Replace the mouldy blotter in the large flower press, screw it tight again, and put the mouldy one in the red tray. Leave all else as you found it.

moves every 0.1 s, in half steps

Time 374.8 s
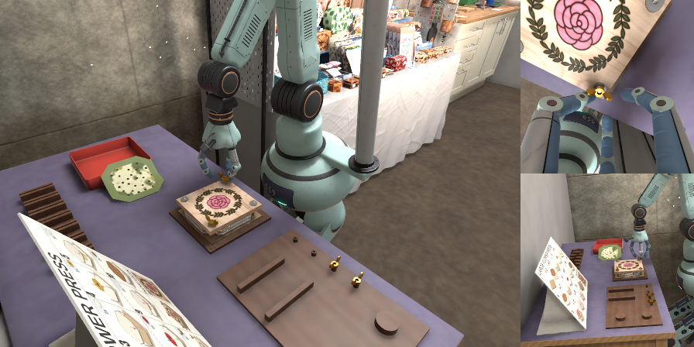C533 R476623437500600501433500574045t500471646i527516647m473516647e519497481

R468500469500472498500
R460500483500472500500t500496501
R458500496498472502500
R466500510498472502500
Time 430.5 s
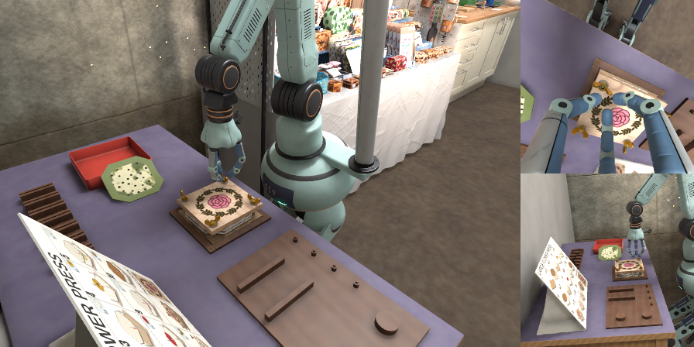C533 R478618428500600499567499426020t500482647i516509647m484509647e518498481

R502500516502406500500
R501500506502448500500
hold
hold
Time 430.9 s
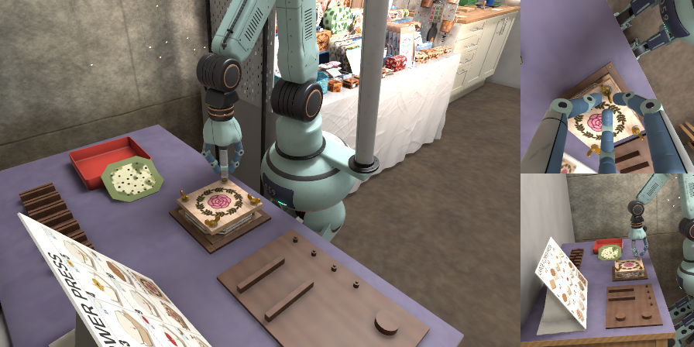C533 R478618431500600500592500461020t500482647i516509647m484509647e519497482

hold
hold
R500512500500508500500
R498524498498516500500
R498526498498520500500
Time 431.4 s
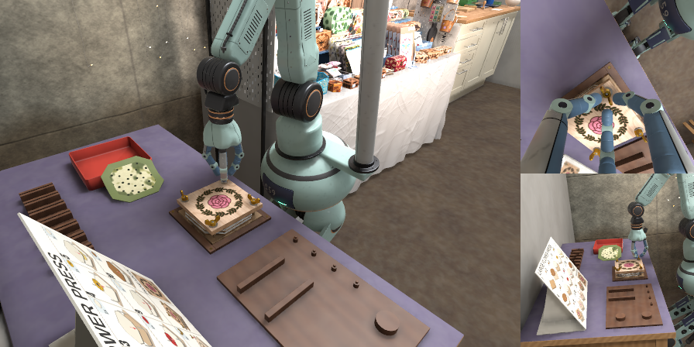C533 R478620430500600500590500456020t500482647i516509647m484509647e518498480

R498520498500520500500
R500510500
hold
R500500500
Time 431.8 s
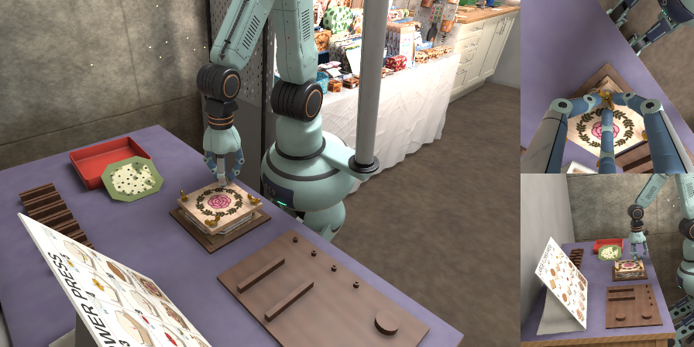C533 R478623430500600500585500448020t500482647i516509647m484509647e516498478

hold
R500500500500506500500
R498502500500538500500
R494504501500568502500
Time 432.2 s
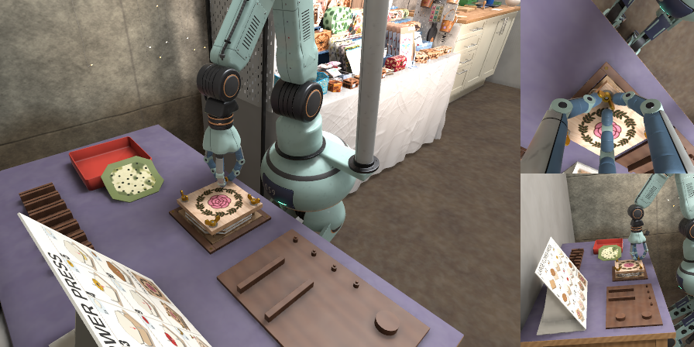C533 R478623430500600500582500443020t500482647i516509647m484509647e516498478

R494502501500572502500
R496500501500566500500
R498500502500564500500
R497500504500572500500
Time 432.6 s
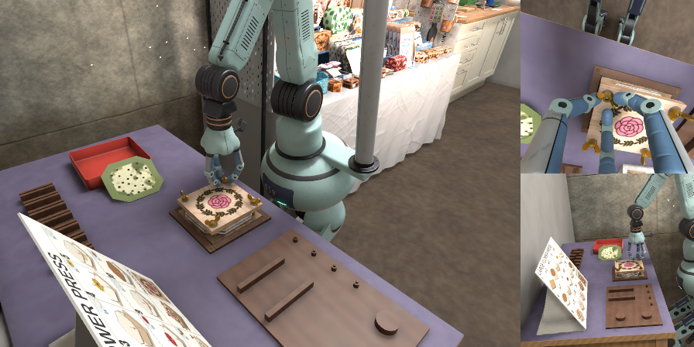C533 R476623430499600500538500407021t500482647i516509647m484509647e516498478

R497500506500584500500
R497500506498594500500
R497500508498604500500
R499500508500612500500
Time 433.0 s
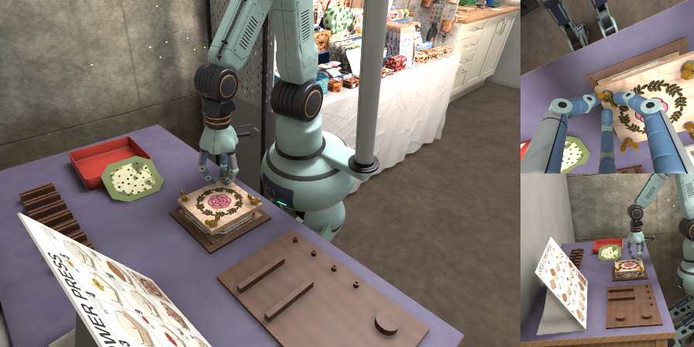C533 R476623432500600500471500404021t500482647i516509647m484509647e516498478

R501500508500618500500
R503500508500618500500
R505500507500616500500
R507502505500616500500
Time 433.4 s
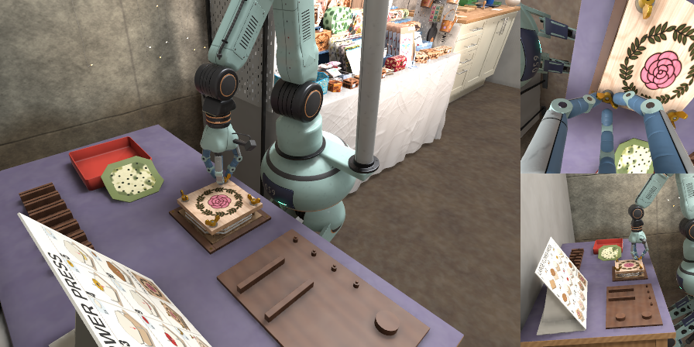C533 R476623434500600500408500460020t500482647i516509647m484509647e517498479

R507502505500616500500
R508500503498616500500
R508500501498618500500
R508500499500618500500
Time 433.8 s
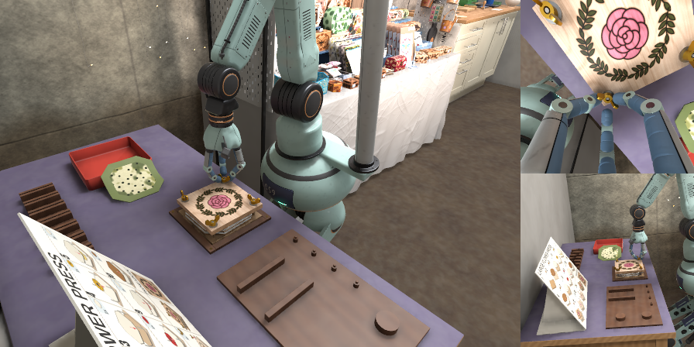C533 R478624434500600500410501544020t500483646i516509647m484509647e518498480

R508500497500616500500
R508500497500618500500
R507500495500616500500
R505500493500614500500i498500500
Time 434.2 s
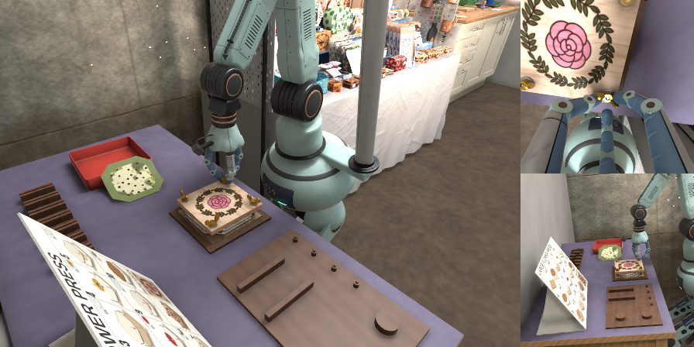C533 R479623434501600500465500594021t500482646i517509647m484509647e518498480

R503500492500616500500
R503500492500608500500i497500500
R501500496500570500500i497500499
Rt500499501
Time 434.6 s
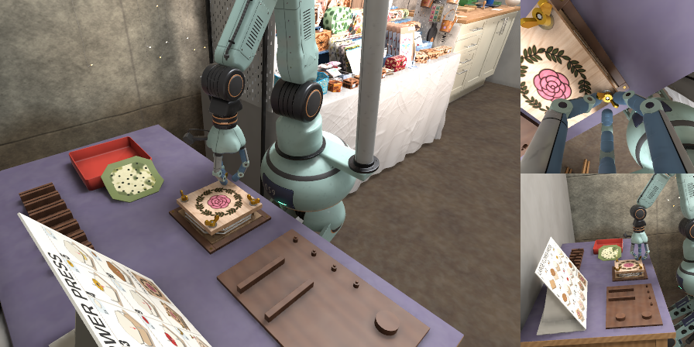C533 R480623432500600500545500589020t500482647i517509647m484509647e518498480

Ri497500499
Ri497500499
hold
R500502500500482500500
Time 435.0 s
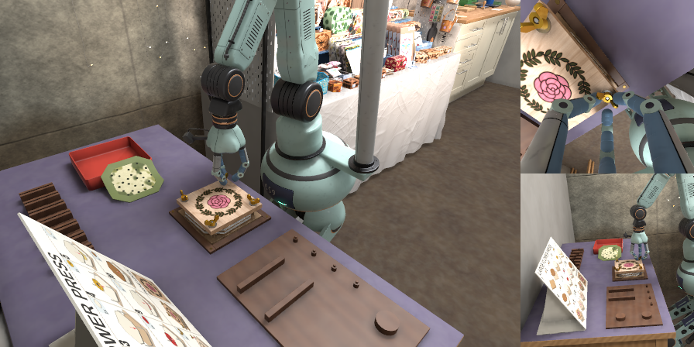C533 R480623432500600500547500588020t500482647i516509647m484509647e518498480

R499500504500452500500
R499494504500422500500t500500499
R500482502500402500500i499500500
R500476500500394500500i501500500
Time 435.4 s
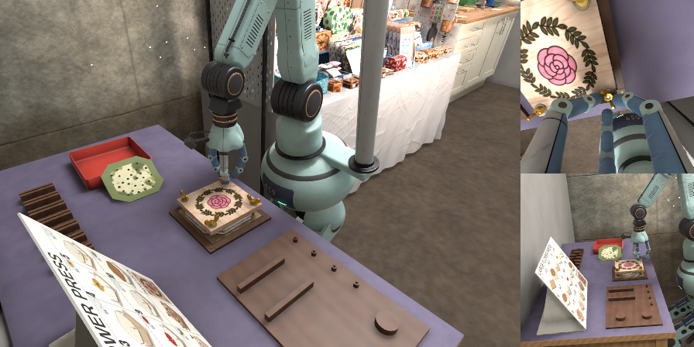C533 R480622433500600500497500600019t500482647i514509646m484509647e519497481

R500474500500390500500i502500500
R498482498500392500500
R495492495500390500500
R489498490502388500500
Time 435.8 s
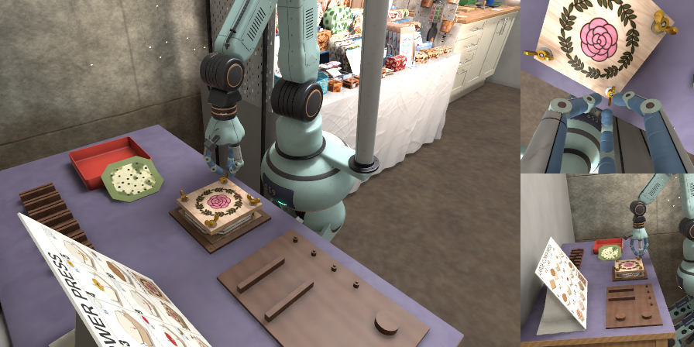C533 R480618432500600500425500566020t500482646i515509646m484509647e521497483

R484500486502388500500
R479500479500390500500
R473500476500392500500
R469500472500390500500
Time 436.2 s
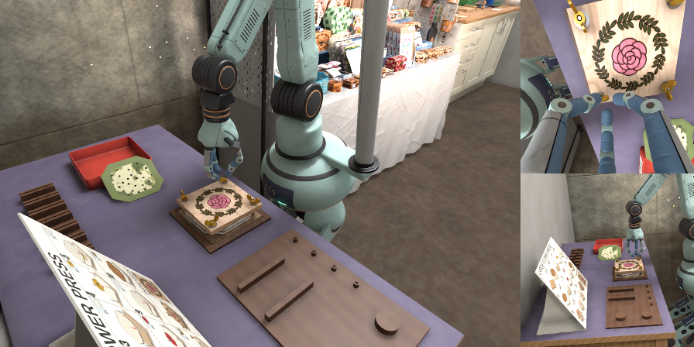C533 R475618428500600500401500490020t500482646i516509646m484509647e517498479

R466500469500390500500
R464500467500390500500
R462500467500390500500
R462500467500390500500
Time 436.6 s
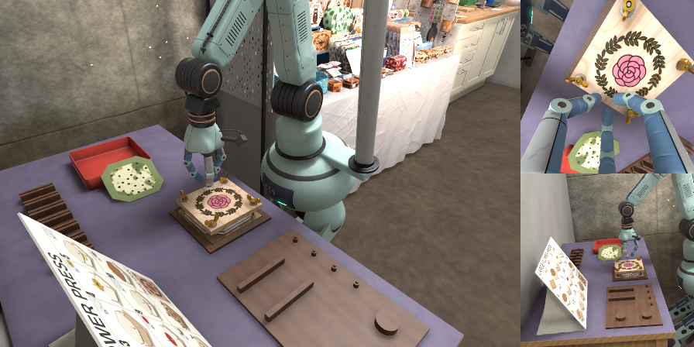C533 R467618421500600500440500420020t500482646i516509646m484509647e511500473

R464500467500390500500
R466500469500388500500
R469500472500392502500
R473500474500392502500
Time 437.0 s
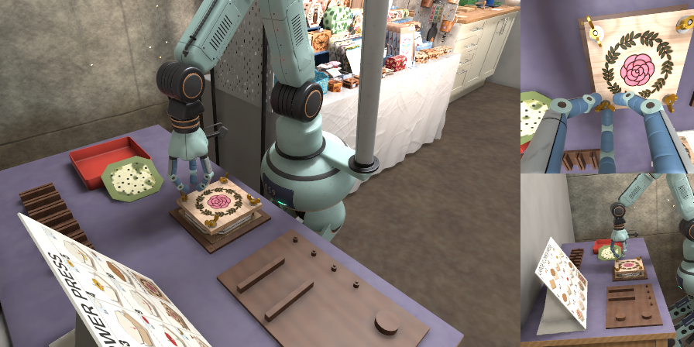C533 R460618415500600500518500402020t500482646i516509646m484509647e506502467

R477498479500390500500
R482500485500390500500
R489500490500392500500
R495500493500420500500
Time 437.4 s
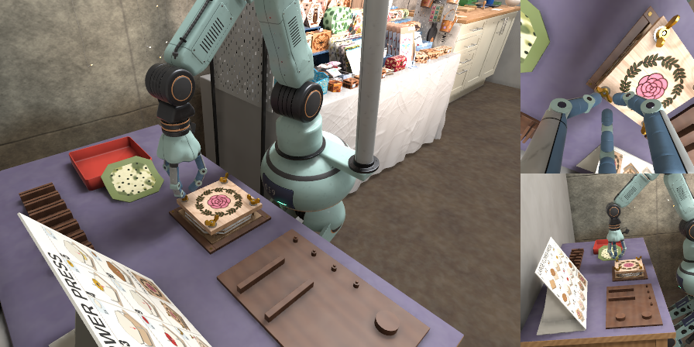C533 R456618411500600500584500446020t500482646i516509646m484509647e503504464

R498500498500462502500
hold
R500500500500500500500
R500500500
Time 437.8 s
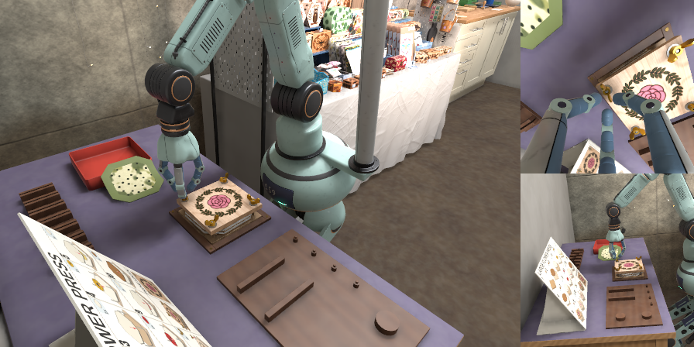C533 R456618411500600500592500461020t500482646i516509646m484509647e503504464

hold
hold
R500512500500508500500
R498522500500514500500
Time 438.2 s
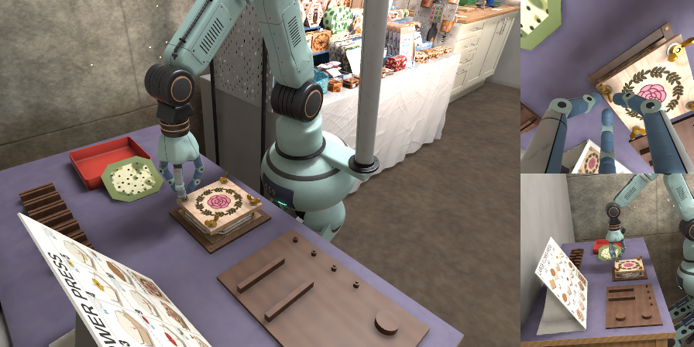C533 R456619411500600500591500459020t500482646i516509646m484509647e503504463

R498524500500516500500
R498520500500516500500
hold
hold
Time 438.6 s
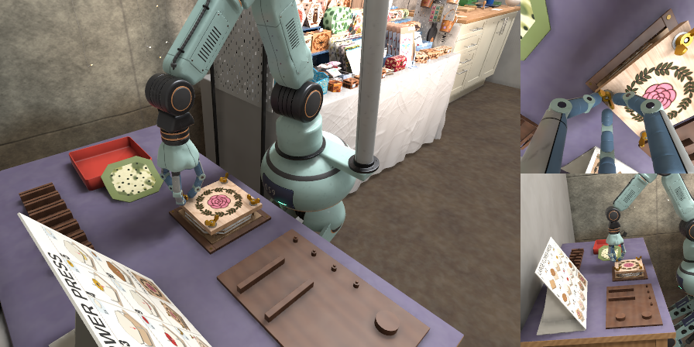C533 R455623411500600500587500450020t500482646i516509646m484509647e501505461

hold
R498502502500536500500
R494504501500572500500
R494504501500576500500
